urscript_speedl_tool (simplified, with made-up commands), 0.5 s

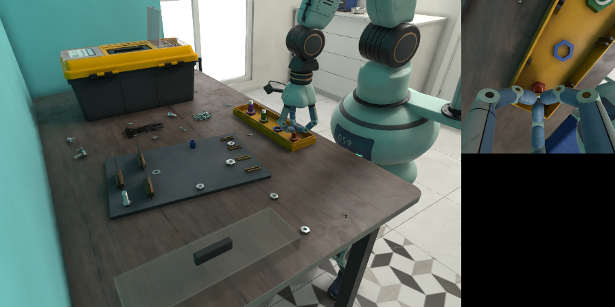R 182 416 784, 0 100 1, 85 0 53, 8, tips 0 -12 132, 11 6 132, -10 6 132. Base. Camera 453, -1 53 85, 100 1 0

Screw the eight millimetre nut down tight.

speedl(in_tool([0.000, 0.000, 0.000, 0.00, 0.00, -0.85]), a=5)
rq_move(224)
set_thumb([0.000, -0.012, 0.002])
set_index([0.012, 0.006, 0.002])
set_middle([-0.012, 0.006, 0.002])
set_base([0.000, 0.000, 0.000])
